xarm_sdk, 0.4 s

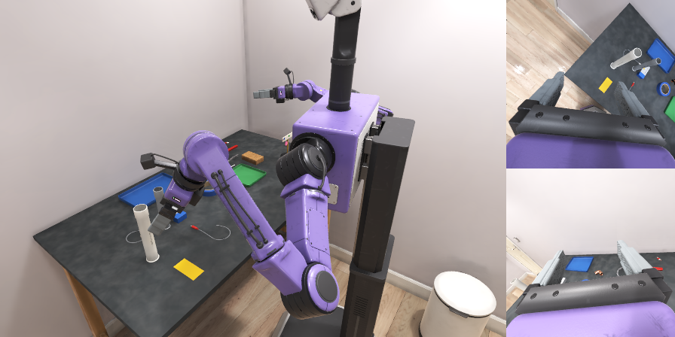R 498 -372 1209, 96 27 -11, 24 -95 -20, 94. L 315 479 1192, 59 10 -80, 34 -93 13, 94. Base. Camera -159 913 1642, 42 -76 -49, -89 -46 -3
right.set_servo_cartesian([498.2, -372.1, 1208.7, -117.3, -76.7, -47.7])
right.set_gripper_position(850)
left.set_servo_cartesian([314.9, 479.2, 1192.4, 170.8, -35.5, 25.4])
left.set_gripper_position(850)
base.move(0.0, 0.0, 0.0)

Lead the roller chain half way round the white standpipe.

right.set_servo_cartesian([497.2, -371.9, 1209.3, -117.0, -76.8, -48.0])
left.set_servo_cartesian([314.2, 479.3, 1192.4, 170.8, -35.5, 25.4])
base.move(95.7, 2.1, 2.8)
